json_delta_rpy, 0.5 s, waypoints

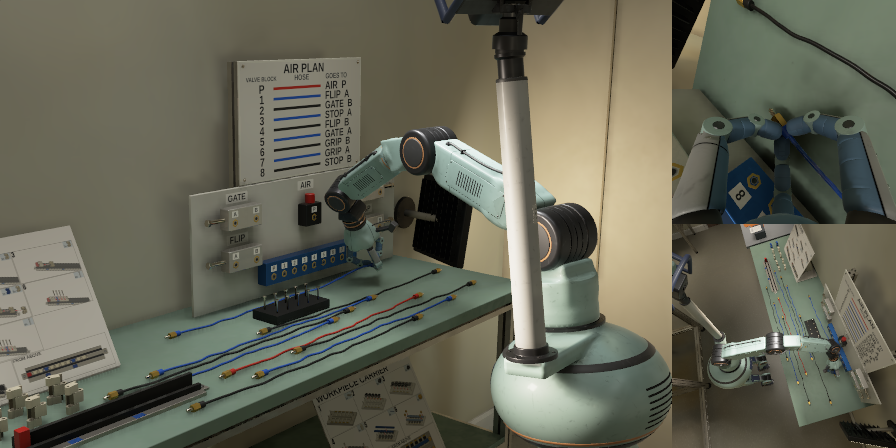R 631 -280 40, 1 -53 -85, -2 85 -53, 9, tips 0 -11 129, 12 5 132, -11 4 131. Base. Camera -790 1548 659, 63 -74 -21, -76 -65 1

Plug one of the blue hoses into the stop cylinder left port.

{"arm": {"position": {"x": 0.6, "y": -3.9, "z": 27.9}, "rotation": {"roll": -3.9, "pitch": -0.6, "yaw": 25.2}, "grip": 0.00, "thumb": {"thumb_x": 0.0, "thumb_y": 2.8, "thumb_z": -1.1}, "index": {"index_x": -13.0, "index_y": -3.9, "index_z": -9.9}, "middle": {"middle_x": 13.0, "middle_y": -4.0, "middle_z": -9.0}}, "base": {"forward": -0.1, "left": 0.0, "turn_left": 0.0}}
